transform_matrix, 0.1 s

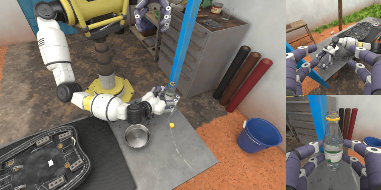R 820 10 92, -5 95 -31, 100 5 0, 59, tips 29 -41 235, 29 43 235, -29 43 235, -29 -44 235. L 583 29 477, 56 -68 -46, -80 -58 -12, 109, tips 29 67 234, 29 -68 234, -29 -68 234, -29 67 234. Camera 1187 -604 868, -47 47 -75, 67 74 4
right matrix: -0.018 0.999 -0.052 0.820 0.312 0.055 0.949 0.010 0.950 0.001 -0.312 0.092; gripper: 0.059; thumb: 0.029 -0.041 0.235; index: 0.029 0.043 0.235; middle: -0.029 0.043 0.235; ring: -0.029 -0.044 0.235
left matrix: 0.185 -0.805 0.565 0.583 -0.442 -0.581 -0.683 0.029 0.878 -0.124 -0.463 0.477; gripper: 0.109; thumb: 0.029 0.067 0.234; index: 0.029 -0.068 0.234; middle: -0.029 -0.068 0.234; ring: -0.029 0.067 0.234

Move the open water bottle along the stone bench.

right gripper: 0.041; thumb: 0.029 -0.040 0.235; index: 0.029 0.037 0.235; middle: -0.029 0.037 0.235; ring: -0.029 -0.039 0.235
left matrix: 0.185 -0.804 0.565 0.583 -0.442 -0.581 -0.683 0.029 0.878 -0.123 -0.463 0.477; gripper: 0.110; thumb: 0.029 0.068 0.234; ring: -0.029 0.068 0.234
